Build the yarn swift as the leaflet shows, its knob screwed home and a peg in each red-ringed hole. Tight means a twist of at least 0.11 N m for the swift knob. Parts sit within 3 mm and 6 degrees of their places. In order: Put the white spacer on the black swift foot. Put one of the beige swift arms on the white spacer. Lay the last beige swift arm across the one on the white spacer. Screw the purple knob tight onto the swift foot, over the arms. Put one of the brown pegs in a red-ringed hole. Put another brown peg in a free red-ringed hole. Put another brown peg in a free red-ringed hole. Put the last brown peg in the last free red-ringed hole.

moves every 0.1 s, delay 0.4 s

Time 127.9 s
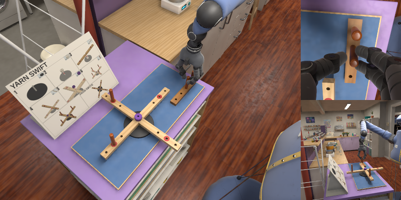C554 R546702424500600500578500438011t500483677i515516679m485517679e633574474

R500498499
R500493498
R501486498t500502499
R501476498e510489496
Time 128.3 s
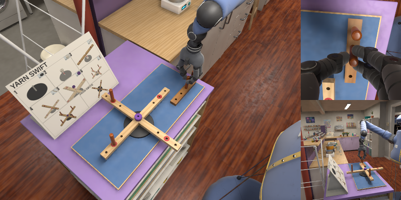C554 R546702424500600500578500438003t500487678i515511679m485514679e633574474

R500469499e512485494
R500473499
R501483498
R500492499
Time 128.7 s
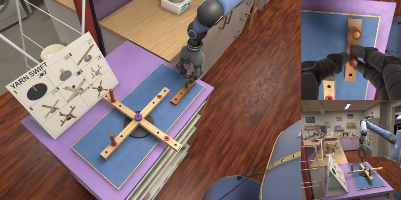C554 R546700424500600500578500438003t500487677i515511678m485514678e634573474

hold
hold
hold
R499498492
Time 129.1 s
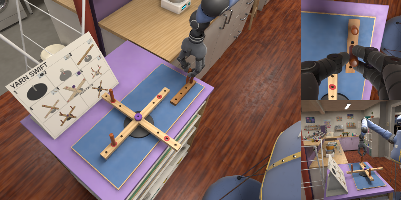C554 R546689424500600500578500438003t500487677i515511678m485514678e638567471

R497497485
R493496474
R490495464e477493487
R488495456e472491483
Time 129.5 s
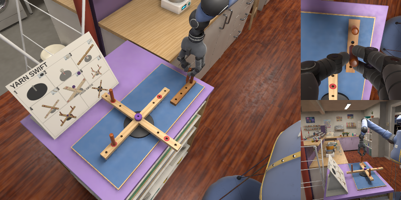C554 R546689424500600500578500438003t500487677i515511678m485514678e638567471

R487494451e469493481
R487494450499500499500e467495480
R486494451e467495478
R486494451e468495477
